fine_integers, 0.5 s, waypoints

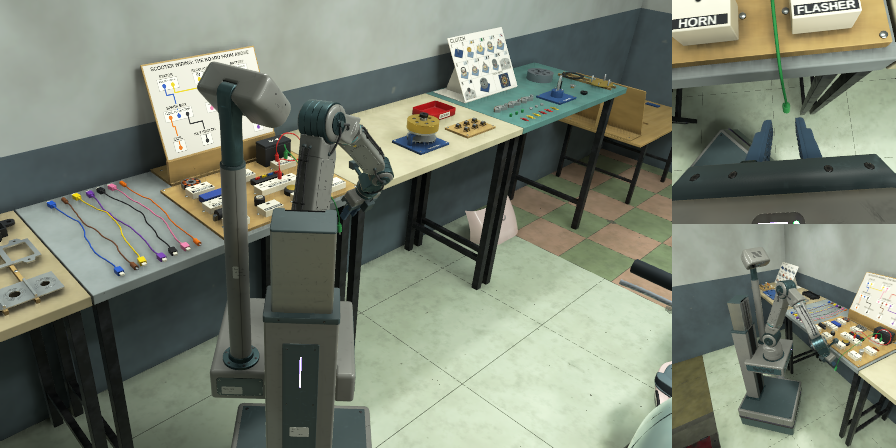R 481 -120 839, 37 35 -86, 67 -74 -1, 28. Base. Camera -1247 -33 1808, 86 -2 -50, 0 -100 4
48093,-11978,83895,-26613,-10190,-7267,2814,0,0,0

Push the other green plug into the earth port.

49602,-11149,80227,-26649,-10105,-6774,2814,-11,-1,1
